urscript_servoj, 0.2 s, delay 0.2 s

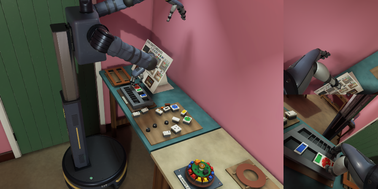R joints 58 3 -94 64 96 -89 -120, 379 17 880, 0 -1 -100, -100 -1 0, 26, tips 15 26 124, 24 68 125, 6 67 125, -10 40 66, -22 39 59. L joints 103 1 -69 68 60 -98 61, 607 -65 1371, 0 0 -100, -100 0 0, 96, tips 15 12 123, 21 -106 124, 4 -106 125, -13 -107 122, -28 -104 102. Torso joints 860. Base. Camera -242 -1384 1853, 35 74 -57, 91 -41 3
servoj([1.0085, 0.0578, -1.6416, 1.1112, 1.6688, -1.5588, -2.0984]) # right
rq_move(185) # right
set_thumb([0.015, 0.026, 0.124]) # right
set_index([0.024, 0.068, 0.125]) # right
set_middle([0.006, 0.067, 0.125]) # right
set_ring([-0.010, 0.040, 0.066]) # right
set_little([-0.022, 0.039, 0.059]) # right
servoj([1.7939, 0.0137, -1.2109, 1.1914, 1.0438, -1.7133, 1.0612]) # left
rq_move(0) # left
set_thumb([0.015, 0.012, 0.123]) # left
set_index([0.021, -0.106, 0.124]) # left
set_middle([0.004, -0.106, 0.125]) # left
set_ring([-0.013, -0.107, 0.122]) # left
set_little([-0.028, -0.104, 0.102]) # left
set_torso([0.860])
set_base([0.000, 0.000, 0.0000])

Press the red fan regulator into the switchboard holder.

servoj([1.0069, 0.0560, -1.6421, 1.1064, 1.6678, -1.5581, -2.1016]) # right
rq_move(182) # right
set_index([0.023, 0.069, 0.125]) # right
set_middle([0.006, 0.068, 0.125]) # right
set_little([-0.021, 0.039, 0.060]) # right
set_base([0.000, 0.000, 0.0005])
